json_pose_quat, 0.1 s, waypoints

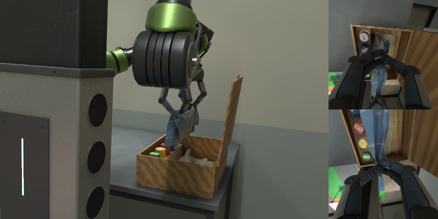R 286 -159 1030, 1 -11 -99, 4 -99 11, 0, tips 0 -10 142, 12 2 144, -12 2 145. L 474 -155 1028, 0 -11 -99, 3 -99 11, 0, tips 0 6 141, 12 -7 145, -12 -5 145. Base. Camera -561 -433 1200, 92 34 -18, 36 -93 5
{"right": {"position": [0.286, -0.159, 1.030], "rotation": [0.057, 0.998, 0.018, 0.002], "gripper": 0.000, "thumb": [0.000, -0.010, 0.142], "index": [0.012, 0.002, 0.144], "middle": [-0.012, 0.002, 0.145]}, "left": {"position": [0.474, -0.155, 1.028], "rotation": [0.057, 0.998, 0.016, -0.001], "gripper": 0.000, "thumb": [0.000, 0.006, 0.141], "index": [0.012, -0.007, 0.145], "middle": [-0.012, -0.005, 0.145]}, "base": [0.000, 0.000, 0.000]}

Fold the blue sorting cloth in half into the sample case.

{"right": {"position": [0.285, -0.213, 1.010], "rotation": [0.100, 0.995, 0.018, 0.004], "thumb": [0.000, 0.005, 0.134], "index": [0.012, -0.010, 0.137], "middle": [-0.012, -0.012, 0.137]}, "left": {"position": [0.473, -0.209, 1.008], "rotation": [0.101, 0.995, 0.016, 0.001], "thumb": [0.000, -0.006, 0.134], "index": [0.012, 0.007, 0.138], "middle": [-0.012, 0.008, 0.138]}, "base": [0.000, 0.001, 0.000]}
